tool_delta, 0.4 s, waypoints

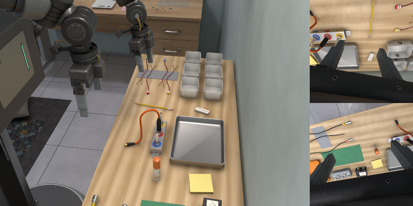R -174 516 695, 0 100 0, 15 0 99, 110. L -39 645 1090, 14 99 -7, 45 0 89, 65. Camera 881, 0 61 79, 100 1 0

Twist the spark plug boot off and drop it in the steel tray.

R500501500 L456445546513475544479
